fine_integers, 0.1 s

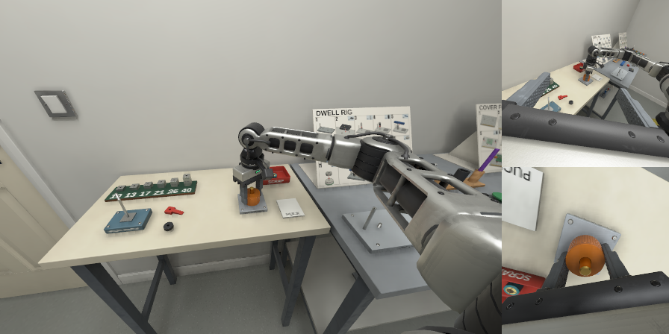R 503 -236 33, 0 1 -100, -26 97 1, 52. L 431 265 355, 25 -95 -19, -97 -25 -1, 110. Base. Head -27 31. Camera 120 -40 399, 77 -39 -51, -45 -89 0
50251,-23611,3337,4063,-31114,-152,5195,43092,26519,35530,15497,-12037,12881,11000,0,0,0,-4670,5337

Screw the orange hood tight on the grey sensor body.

50357,-23876,3360,3984,-31173,-61,1616,43100,26508,35531,15498,-12037,12881,11000,-9,-1,-2,-4654,5337
